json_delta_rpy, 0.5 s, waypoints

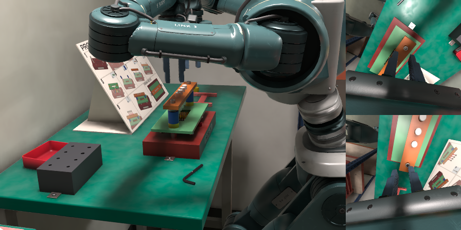R 298 -136 197, -1 0 -100, 89 46 -1, 24. L 303 51 202, 0 -1 -100, 93 37 0, 24. Base. Camera 38 1051 456, 25 -91 -32, -97 -25 -3

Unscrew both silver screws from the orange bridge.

{"right": {"position": {"x": 11.3, "y": -1.1, "z": -38.9}, "rotation": {"roll": 0.1, "pitch": -0.5, "yaw": -1.0}}, "left": {"position": {"x": 5.7, "y": 2.1, "z": -44.4}, "rotation": {"roll": 1.0, "pitch": 0.2, "yaw": -1.0}}, "base": {"forward": 0.0, "left": -0.1, "turn_left": 0.0}}
